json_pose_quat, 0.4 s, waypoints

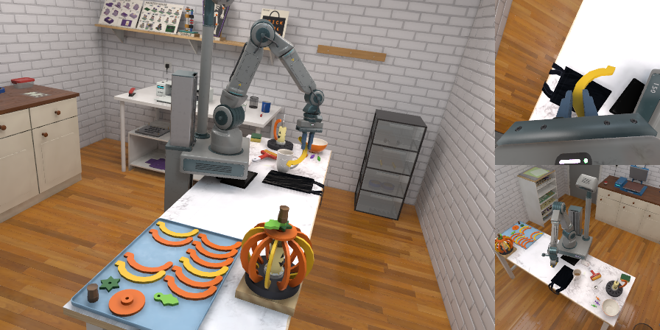R 423 -31 222, 0 -11 -99, -95 -30 3, 19. Base. Camera 133 -1581 738, 2 92 -38, 99 2 11
{"arm": {"position": [0.423, -0.031, 0.222], "rotation": [0.043, 0.806, -0.589, 0.031], "gripper": 0.019}, "base": [0.000, 0.000, 0.000]}

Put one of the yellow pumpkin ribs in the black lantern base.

{"arm": {"position": [0.457, 0.123, 0.237], "rotation": [-0.059, 0.889, -0.454, -0.016], "gripper": 0.000}}
